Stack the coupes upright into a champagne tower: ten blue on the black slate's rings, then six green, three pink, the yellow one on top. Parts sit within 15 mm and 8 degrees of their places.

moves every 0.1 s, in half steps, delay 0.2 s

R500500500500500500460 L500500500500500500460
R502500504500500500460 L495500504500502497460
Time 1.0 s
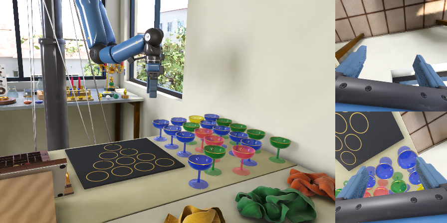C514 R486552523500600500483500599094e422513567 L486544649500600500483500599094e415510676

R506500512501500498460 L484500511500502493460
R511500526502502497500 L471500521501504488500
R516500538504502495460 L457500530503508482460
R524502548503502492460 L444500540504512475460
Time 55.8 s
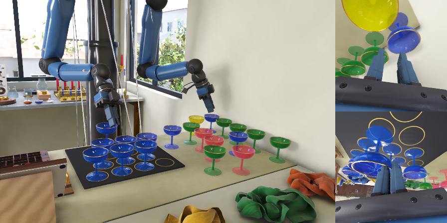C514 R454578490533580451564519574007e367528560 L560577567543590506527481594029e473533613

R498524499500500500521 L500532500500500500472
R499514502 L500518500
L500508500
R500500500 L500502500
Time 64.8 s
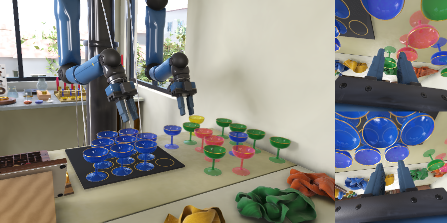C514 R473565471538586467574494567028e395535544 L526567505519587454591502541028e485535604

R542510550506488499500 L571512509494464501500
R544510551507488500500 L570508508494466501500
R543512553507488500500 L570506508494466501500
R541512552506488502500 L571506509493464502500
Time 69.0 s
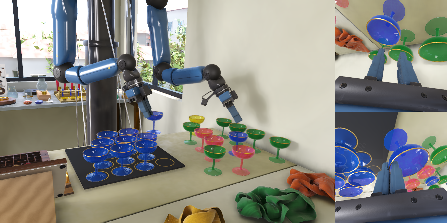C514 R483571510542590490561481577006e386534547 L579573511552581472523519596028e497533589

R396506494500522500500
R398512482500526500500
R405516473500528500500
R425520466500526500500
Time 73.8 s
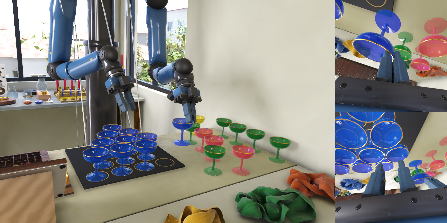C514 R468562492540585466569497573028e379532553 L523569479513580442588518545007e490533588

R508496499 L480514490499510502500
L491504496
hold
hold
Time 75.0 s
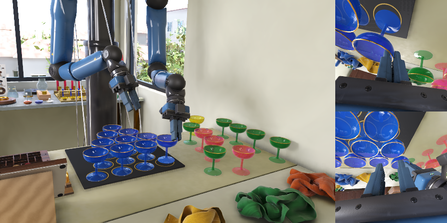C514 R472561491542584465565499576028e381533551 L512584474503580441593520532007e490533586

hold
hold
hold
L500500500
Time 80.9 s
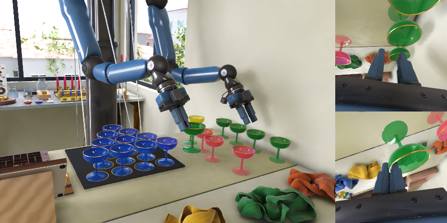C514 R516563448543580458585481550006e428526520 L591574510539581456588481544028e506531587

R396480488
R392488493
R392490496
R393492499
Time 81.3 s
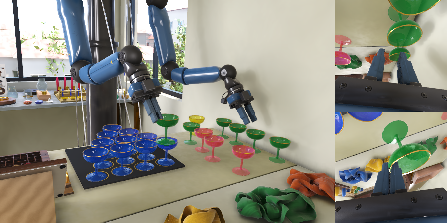C514 R493557445542580458585481549006e415531524 L591574510539581456588481544028e506531587

R392492500500502500500
R392492500
R396492501
R410494502
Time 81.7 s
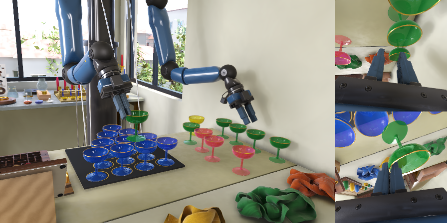C514 R469555445542580458585480548006e403534532 L591574510539580456588481544028e506531587

R429496501
R453496499
R472498501
hold
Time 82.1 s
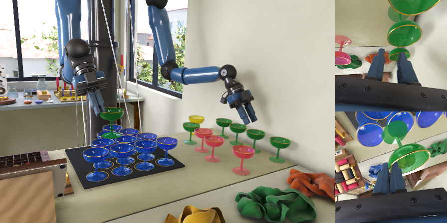C514 R451554446542580458585481548006e397535540 L590573510540580456588481544028e506531587

hold
hold
hold
R498508499 L502512497
R498520499 L504528495
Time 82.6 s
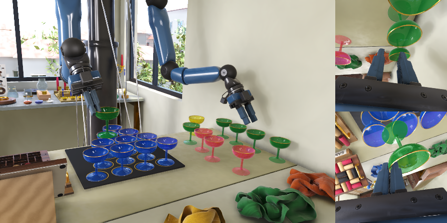C514 R449554446542580458586481548006e397535541 L591574510540581456588481544028e506531587

R497530500 L502542494
R497534500 L502548497
R499532502 L501542498
R500524500498500499522 L500532500500500500472
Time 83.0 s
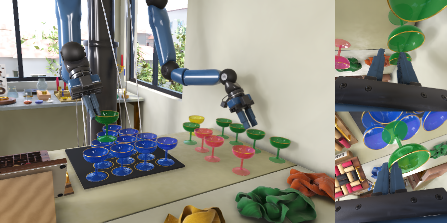C514 R448558446542580458586481548006e396535542 L591579509539581456588481544028e506530586

R500512500 L500518500
hold
L500500500
hold
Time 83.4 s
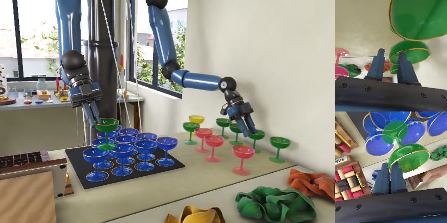C514 R448564446542580457585481548008e396535544 L591587509539581456588481544028e507530585

hold
R500500500
hold
R500500500
hold
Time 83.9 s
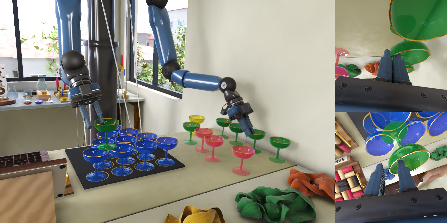C514 R448564446542580457585481548028e396535544 L591587509539581456588481544007e507530585

hold
R500494500 L499490502
R500488500 L499478502
R500480500 L501456498
R499470502 L495438496
R491462506500502503500 L483418492498504499500
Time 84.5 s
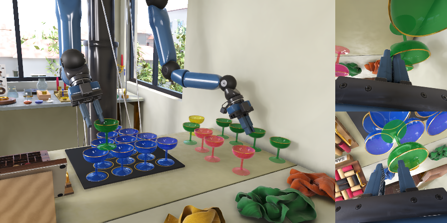C514 R448562446542580457585481548028e396535544 L591584509539581456588481544007e507530586

R483460509498502506500 L469408484498508499500
R472468517497502508500 L449416474500514500500
R463480522497504510500 L430432467500520500500
R458496526497504510500 L415456460500522500500
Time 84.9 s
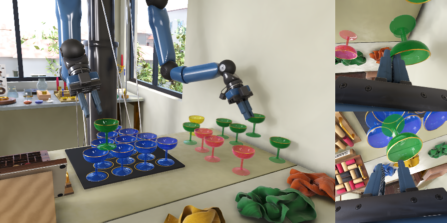C514 R446554447539581456587484547028e396535543 L586566506538580454590481540007e505531586

R458510528497504510500 L404474457500524500500
R461520525497504510500 L402488458500526500500
R465526523499504512500 L402498458500526500500
R471528518497502510500 L400502459498526499500
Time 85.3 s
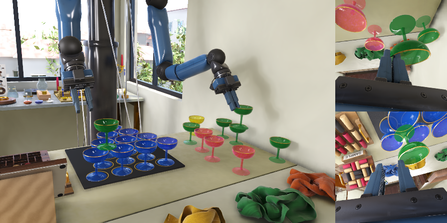C514 R437554453532582453589492545028e394534550 L567557497529581449595481524007e501532586

R479524514498502509500 L399500461498524499500
R486516509498502506500 L397498464500524500500
R492510504499500504500 L397496467500524500500
R498506503 L396494471500524500500
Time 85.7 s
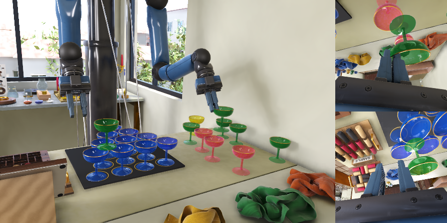C514 R431560457525584451590499543028e391533557 L545558488519580444598481506007e495533588

L396492471500524500500
L398490472499522502500
L398490472499522502500
L398492472500524500500
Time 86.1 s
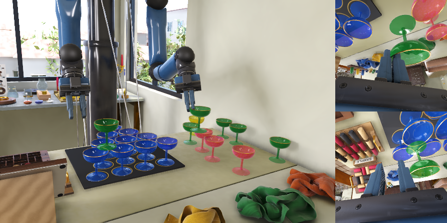C514 R430561457524584451590500543028e391533559 L522557482509581441597481488007e491533588

L397492470500524500500
L397494470500522500500
L397496470500522500500
L399496468500524500500
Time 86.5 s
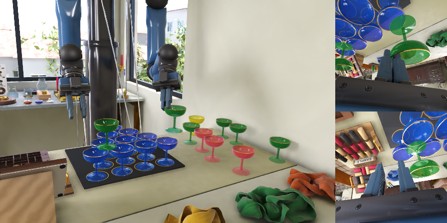C514 R430561457524584451590500543028e391533558 L502555476500581441595481474007e488533586

L400496469499524502500
L414496474499520502500
L433496482500516500500
L457496487498510499500
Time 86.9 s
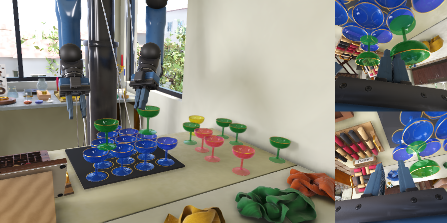C514 R430561457524584451590500543028e391533558 L476555468488581442588481456007e485531579

L475498493498506499500
L490498497
hold
hold
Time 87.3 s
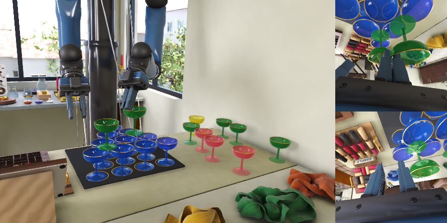C514 R430561457524584451590500543028e391533558 L468555466484581443584481450007e483530576

L494506498
L490516497500500500500
L490526497
L491532498
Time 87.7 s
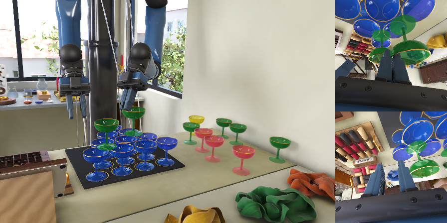C514 R430561457524584451590500543028e391533558 L467556465484580443584481450007e483530576

L494530498
L498524499500500500521
L502514501
hold
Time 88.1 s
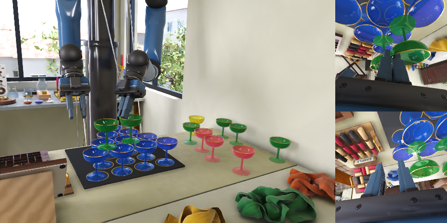C514 R430561457524584451590500543028e391533558 L465562465484581443584481450007e482530576

L499500502
hold
hold
hold
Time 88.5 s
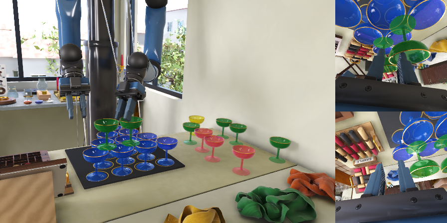C514 R430561457524584451590500543028e391533558 L465564465484581443584481450028e482530576

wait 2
L502490501
L502476501
L503456502500498500500
L511442508500496500500
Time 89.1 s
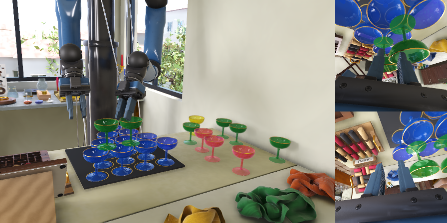C514 R430561457524584451590500543028e391533558 L465562465484581443584481450028e482530576

L538440529501486498500
L564448551504476498500
L579464565504470498500
L587480571506466499500
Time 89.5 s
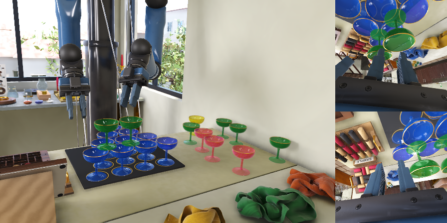C514 R430561457524584451590500543028e391533558 L471550469489581443588481456028e483531577

L588494572506464499500
L588504572506464499500
L590512574507466498500
L588516572507466498500
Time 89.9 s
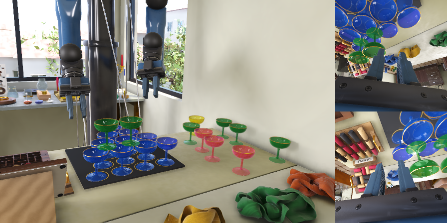C514 R430561457524584451590500543028e391533558 L490546485504583445596482479028e485533587

L588524572506464499500
L587530571506466499500
L587536571506466499500
L583538569506466499500
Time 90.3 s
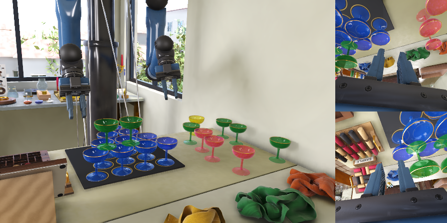C514 R430561457524584451590500543028e391533558 L507549499516585450598482501028e486534599

L583540569506466499500
L582540570506468499500
L582538570504468501500
L584534572504466501500
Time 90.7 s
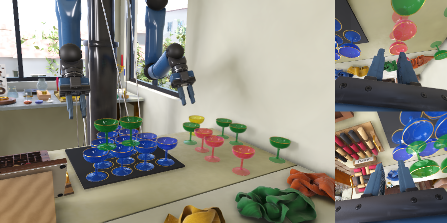C514 R430561457524584451590500543028e391533558 L528559516529587460594481528028e483534609

L584532572504466501500
L585530570504466501500
L585530570506466502500
L583530569506466502500
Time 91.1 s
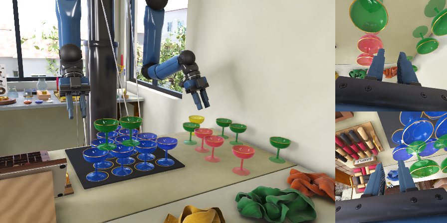C514 R430561457524584451590500543028e391533558 L546566532536589471585482550028e480534612

L571526559504472501500
L555522547502478501500
L536514532502484501500
L521506519503490500500
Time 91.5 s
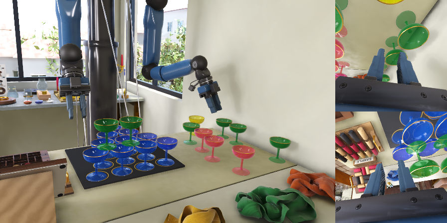C514 R430561457524584451590500543028e391533558 L563572546540590483572481567028e480534608

L511504508
hold
hold
hold
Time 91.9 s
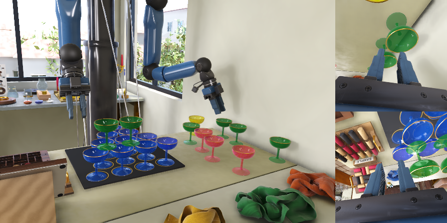C514 R430561457524584451590500543028e391533558 L567574550540590486567481571028e481534607

L502512497
L505528494
L505542494
L504548495
L501542498
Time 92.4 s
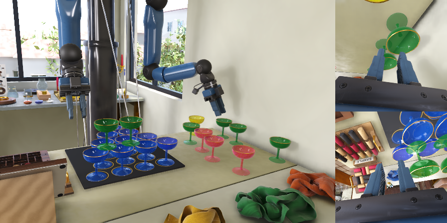C514 R430561457524584451590500543028e391533558 L568577549540590486567481571028e482534606

L500532500500500500472
L499518502
L498506499
L498502499
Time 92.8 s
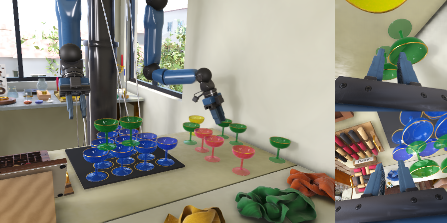C514 R430561457524584451590500543028e391533558 L568586549540590486567481571028e482534606

hold
hold
hold
hold
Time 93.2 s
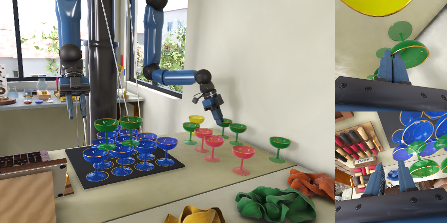C514 R430561457524584451590500543028e391533558 L568587548541590486567480571006e482534606

L500490500
L500478500
L500458500
L496438499498502499500
L485418493498506499500
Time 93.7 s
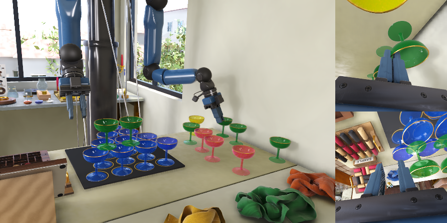C514 R430561457524584451590500543028e391533558 L568584548540591486567481571006e482535606

L473408487500510500500
L453416476502516501500
L434430467500524500500
L419452461500530500500
